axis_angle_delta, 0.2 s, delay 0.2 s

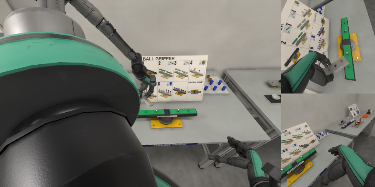R 383 45 176, -1 76 -65, 100 2 0, 96, tips 15 -12 123, 21 106 124, 4 106 125, -13 107 122, -28 104 102. L 300 446 145, -34 -1 -94, -94 -5 34, 28, tips 15 -26 124, 23 -69 125, 6 -69 125, -11 -42 56, -22 -42 51. Base. Head 58 46. Camera 44 69 635, 37 59 -72, 85 -53 0

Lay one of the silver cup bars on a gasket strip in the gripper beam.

right position: 0.0 0.0 0.0; thumb: 0.0 0.0 0.0; middle: 0.0 0.0 0.0; ring: 0.0 0.0 0.0
left position: 0.1 -3.6 0.1; rotation: 0.01 -0.10 0.99 18.7; gripper: 1.4; thumb: -0.1 -1.0 -0.3; index: 0.0 0.4 -0.1; middle: 0.0 0.7 -0.3; ring: 0.0 0.0 0.0; little: 0.0 0.0 0.0
base: 0.0 0.0 0.0
